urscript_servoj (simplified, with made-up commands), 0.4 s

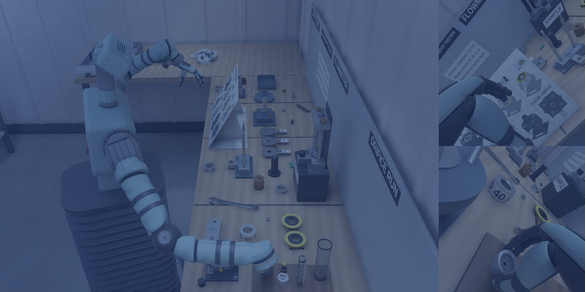R joints 15 56 7 62 119 -98 -51, 415 -534 24, 0 0 -100, 57 82 0, 37, tips 13 14 104, 20 64 105, 5 64 105. L joints 18 79 16 124 117 -102 50, 399 346 308, 0 0 -100, -94 34 0, 81, tips 13 10 103, 18 -89 104, 3 -90 105. Torso joints 284. Base. Camera 51 -1377 1148, 22 80 -56, 96 -29 -4
right: servoj([0.2614, 0.9832, 0.1308, 1.0749, 2.0829, -1.7191, -0.8936])
right: rq_move(139)
right: set_thumb([0.013, 0.014, 0.104])
right: set_index([0.020, 0.064, 0.105])
right: set_middle([0.005, 0.064, 0.105])
left: servoj([0.3151, 1.3726, 0.2849, 2.1688, 2.0414, -1.7876, 0.8783])
left: rq_move(0)
left: set_thumb([0.013, 0.010, 0.103])
left: set_index([0.018, -0.089, 0.104])
left: set_middle([0.003, -0.090, 0.105])
set_torso([0.284])
set_base([0.000, 0.000, 0.0000])

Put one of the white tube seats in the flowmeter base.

right: rq_move(203)
right: set_thumb([0.013, 0.017, 0.104])
right: set_index([0.020, 0.059, 0.105])
right: set_middle([0.005, 0.058, 0.105])
